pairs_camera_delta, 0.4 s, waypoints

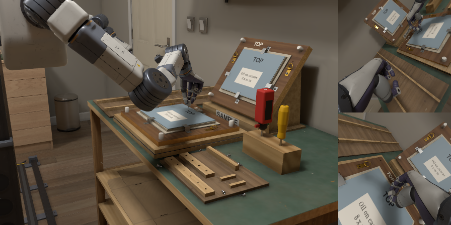R 79 -49 1422, 0 96 29, 60 -23 77, 10, tips 15 32 125, 24 57 125, 6 57 126, -10 43 56, -22 41 51. L -206 -208 1615, 0 95 30, -100 0 -1, 5, tips 18 -33 106, 18 -61 108, 6 -43 74, -10 -40 66, -21 -39 60. Base. Camera 493, 0 -95 -30

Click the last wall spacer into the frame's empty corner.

R: position x=+2 y=-33 z=+110 rotation rx=+0.0 ry=-1.8 rz=-0.9 grip=-10 thumb thumb_x=+0 thumb_y=+12 thumb_z=-3 index index_x=-1 index_y=-4 index_z=-1 middle middle_x=+0 middle_y=-7 middle_z=-3 ring ring_x=+0 ring_y=+0 ring_z=+0 little little_x=+0 little_y=+0 little_z=+0 | L: position x=+0 y=+0 z=+0 rotation rx=-0.1 ry=+0.0 rz=-0.1 grip=+1 thumb thumb_x=+0 thumb_y=+0 thumb_z=+0 index index_x=+0 index_y=+0 index_z=+0 middle middle_x=+0 middle_y=-1 middle_z=+0 ring ring_x=+0 ring_y=+0 ring_z=+0 little little_x=+0 little_y=+0 little_z=+0 | base forward=+0 left=+0 turn_left=+0.0
